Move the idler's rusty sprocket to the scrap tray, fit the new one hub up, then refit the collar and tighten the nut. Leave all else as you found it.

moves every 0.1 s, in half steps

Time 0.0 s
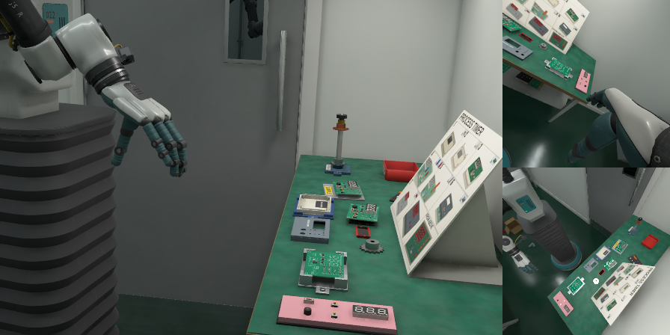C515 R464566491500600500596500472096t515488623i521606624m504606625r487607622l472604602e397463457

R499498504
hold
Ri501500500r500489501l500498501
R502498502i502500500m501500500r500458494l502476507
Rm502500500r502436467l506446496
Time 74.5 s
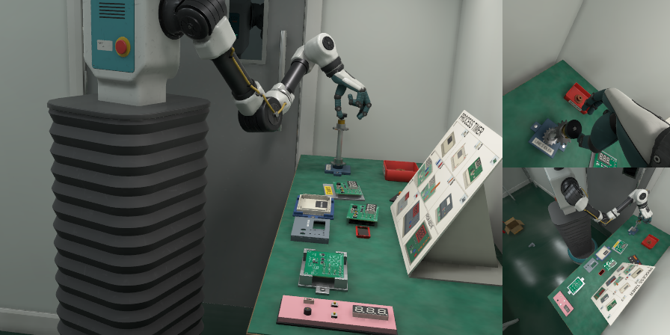C515 R579574703500600500600500497044t509517624i524576625m506577625r490541564l478539559e510569653

R496498548500470500500t505495501
R518496540500472500500t505499500r500499501
R533496527500472500500t505502500
R540496512500472500500t503505500
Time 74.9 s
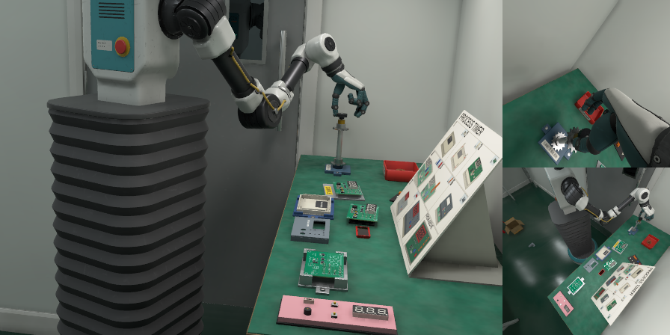C515 R580574712499600500598501519055t516507624i524576625m506577625r490540566l479539559e511567656

R538496494500472498500t501508500
R527496479500472498500t497511500
R507498465500470498500t493510500
R485498462500470500500t490505500
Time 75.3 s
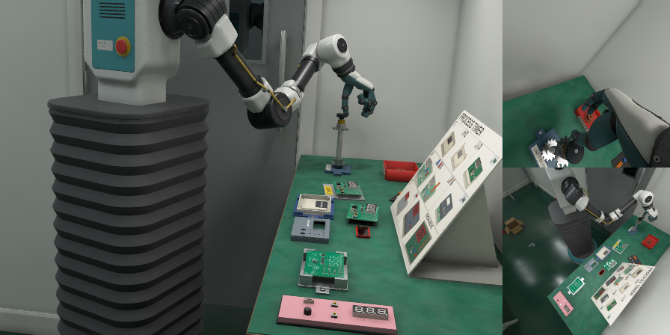C515 R586574710500600500593500536041t522520624i524576625m506577625r490540566l479539559e517566650

R464498468500470500500t490499500
R450498486500470500500t492493500
R444500505500470500500t496490501
R452500525500470500500t500489501
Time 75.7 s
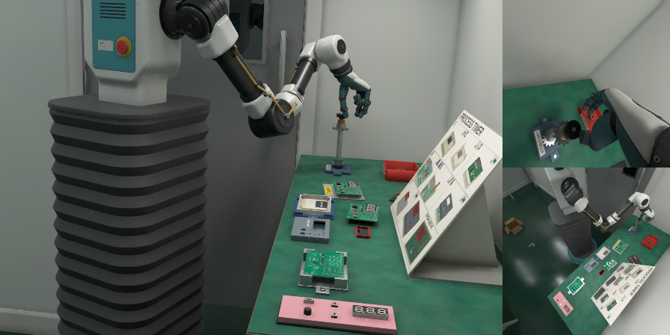C515 R581574706500600500586500551038t509523623i524576625m506577625r490540566l479539559e517570642

R467498540500470500500t504491501
R490496549500472500500t507495501
R511496547500472500500t509500500
R525498536500472500500t508506500
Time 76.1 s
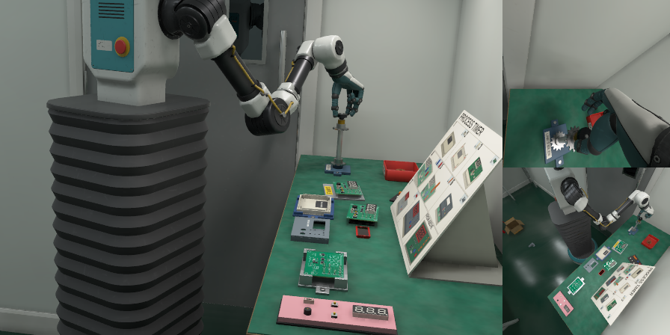C515 R576574713500600500575500566056t510506624i524576625m506577625r490540566l479539559e516569646

R535498519500472500500t505511500
R535496499502472500500t500513500
R525496477500472498500t495511500
R508498461500470498500t492507500
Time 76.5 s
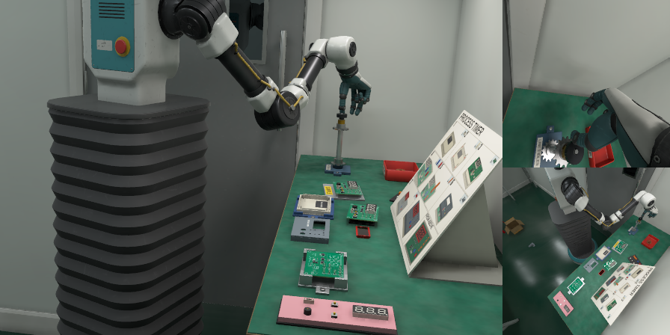C515 R582574716500600500560500580042t523519624i524576625m506577625r490540566l479539559e522565644

R485498454500470498500t491501500
R465500462500470500500t492495500
R450500475500470500500t495489501
R445498499500470502500t499487501
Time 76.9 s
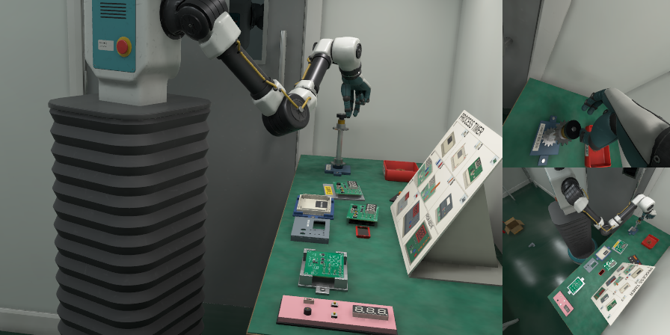C515 R579575709501600500544500590037t508524623i524576625m506577625r490540566l479539559e526566633

R449498520500472502500t504488502
R461498539500472502500t508493501
R480498549500472500500t510499501
R499496547500470500500t509505501
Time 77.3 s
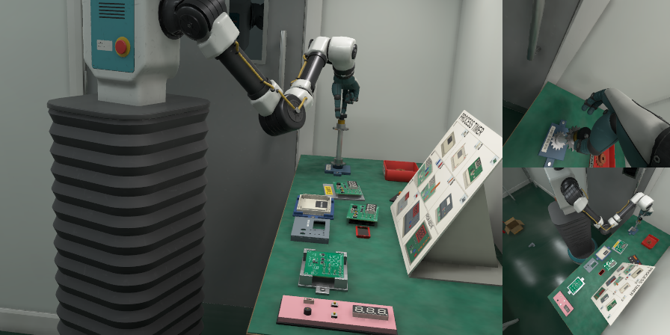C515 R572575714500600500527500596057t513505624i524576625m506577625r490540566l479539559e524566638

R517498536502472500500t505510500
R529498516502472500500t500512500
R532498494500472500500t495511500
R524498472500470498500t492506500
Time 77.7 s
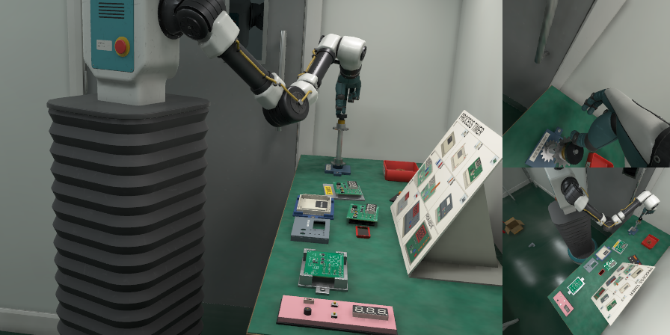C515 R576575719499600500509500600042t523519624i524576625m506577625r490540566l479539559e528561642

R509498455500470498500t490501500
R490498447500470500500t492495500
R472500447498470500500t495489501
R455500462498470500500t500485501
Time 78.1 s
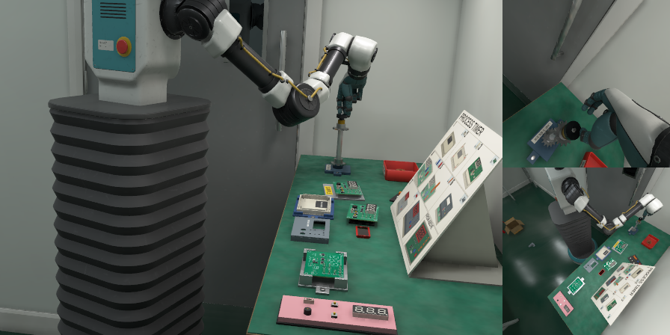C515 R577575712500600500490500599036t508525623i524576625m506577625r490540566l479539559e533559633

R442498486500472500500t505486501
R444496515500472502500t508492501
R457498538500472502500t506497501
R478498547500472500500t504500501
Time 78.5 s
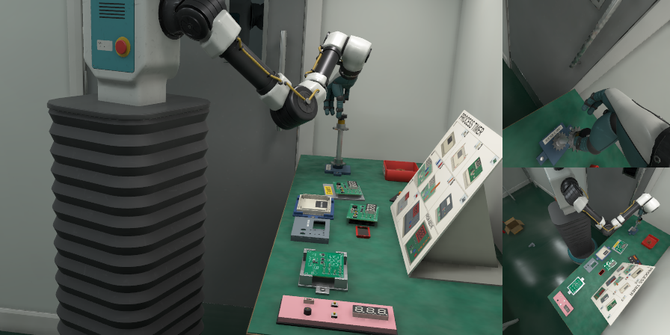C515 R568575711500600500474500596051t513510624i524576625m506577625r490540566l479539559e531560635

R501498545500472500500t502503500
R520498531500472500500t499505500
R534496511500470500500t495505500
R539498488500470498500t492503500
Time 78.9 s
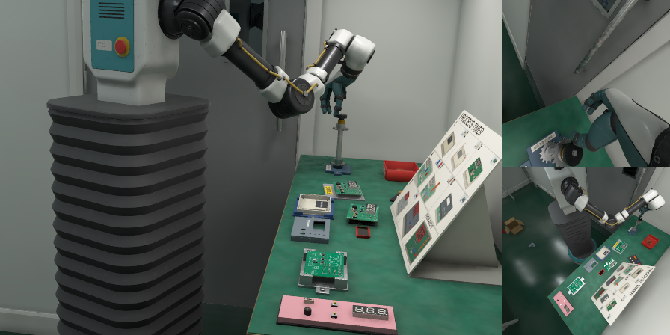C515 R569575719499600500454499589044t522517624i524576625m506577625r490540566l479539559e531555647

R536498464500472498500t491499500
R524498444500472500500t493495500
R511498427498472500500t497492500
R499496436498476500500t501491500
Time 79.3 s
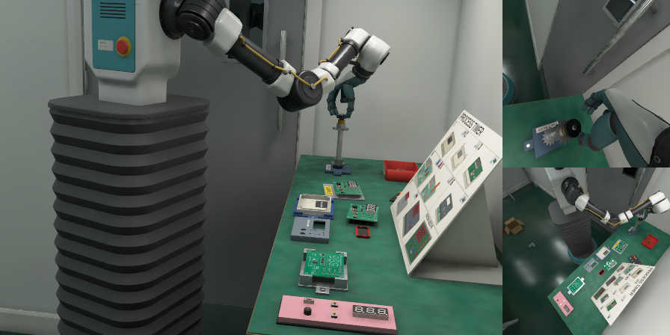C515 R574575711499600500438499579043t510518624i524576625m506577625r490540566l479539559e536551644

R494494462t503495500
R494494489t503501500
R496496499500500500500t503504500
R498498502
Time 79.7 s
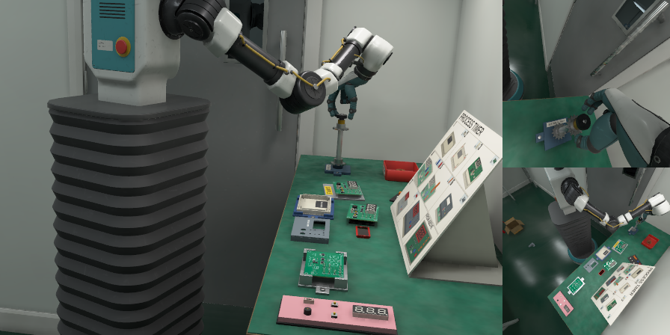C515 R574575706500600500434500575046t514515624i524576625m506577625r490540566l479539559e537551640

Rt501506500i500494500m500494500
R498496498500506500500t500512500i500488500m500488500
R496496497500512500500m500488500
Rt500510500i499495500m500495500
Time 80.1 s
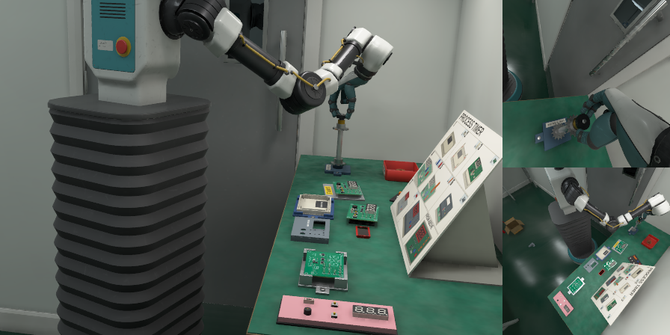C515 R574575706500600500436500577027t515525624i524567625m506567626r490540566l479539559e537552639

R496498499500512500500t500498500
R498498500500546500500t502508498i499496499m500495498r500500499l500500499
R498498500500586498500t503518494i499491497m500489495r500500497l500500497
R496496497500612498500t503526491i498487496m500487494
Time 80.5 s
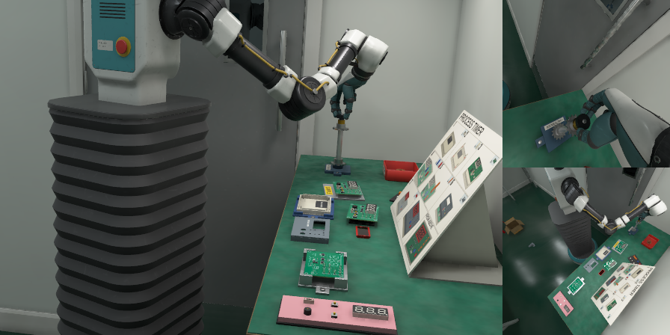C515 R574575706500600500460500592024t515527624i524566625m506566625r490540565l479539558e536556632

R496496497500620500500t503524492r500500497
R496496499500620500500t503524492i498486496m499486495r500500497l501501498
R496496501500620500500l501501498
R496494499500616498500r500500497l501501498
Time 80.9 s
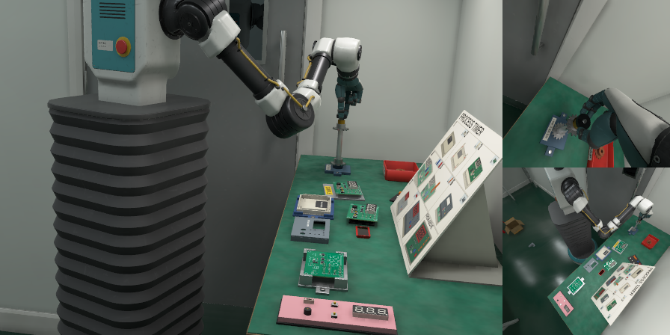C515 R574575706500600500535500594023t514528624i524565625m506566625r490540561l479540555e527566627

R496494499500618498500i498487496r500500497l500500498
R498496500498620500500
R496496499498620500500r499501498l500500498
R496496499498622500500
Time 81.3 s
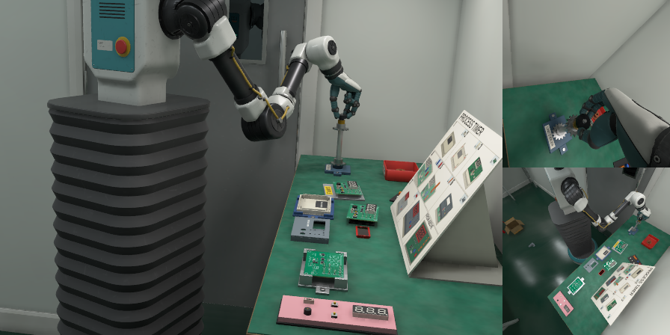C515 R574575706499600501590500543022t513528624i525564625m505565625r490540558l479540553e511573644

R496496497498620500500
R496494497498586500500t507524492r500501499l500501499
R496494497498544500500
hold
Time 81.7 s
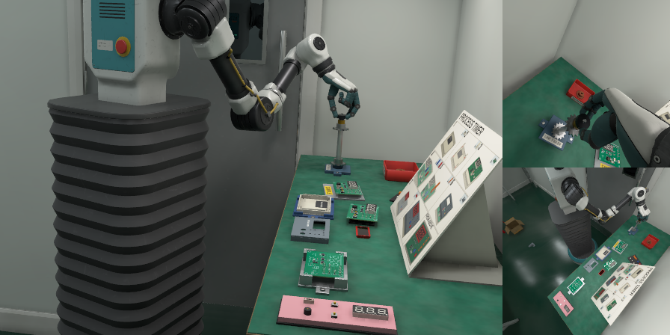C515 R574575706500600500599500487021t510528623i525564625m505564625r490541557l478541552e505569658

Rt511524492i497487496r500501499l500501499
hold
hold
R496494501500502500500
Rt512524492m500489495r500501499
